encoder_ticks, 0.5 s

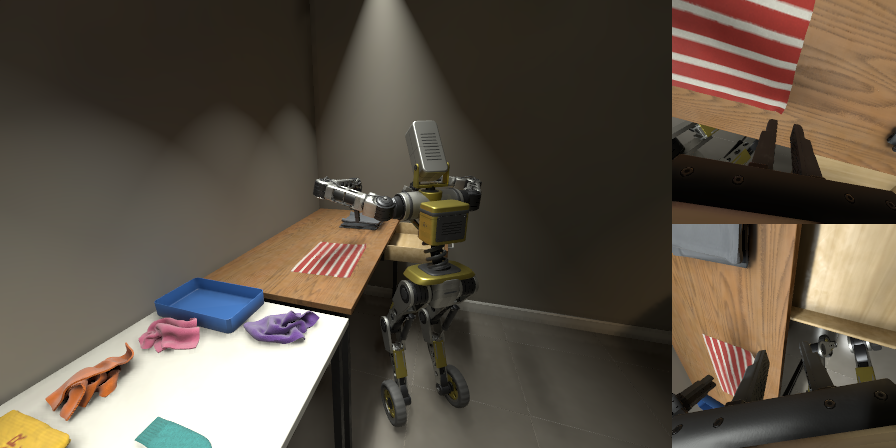R joints 94 45 -83 99 -73 76 -111, 466 -107 1010, 6 45 -89, -24 -86 -45, 39. L joints 114 53 -109 109 -72 84 -68, 410 214 981, -4 -7 -100, 86 -51 0, 18. Torso joints 377. Base. Camera -1048 721 1430, 93 -24 -29, -26 -97 -3
3116,2564,1107,3179,1216,2911,782,39,3348,2648,805,3286,1233,3006,1275,18,377,0,0,2048

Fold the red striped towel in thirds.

3276,2438,912,3146,1182,2907,745,39,3345,2648,804,3287,1230,3002,1275,18,380,0,0,2048
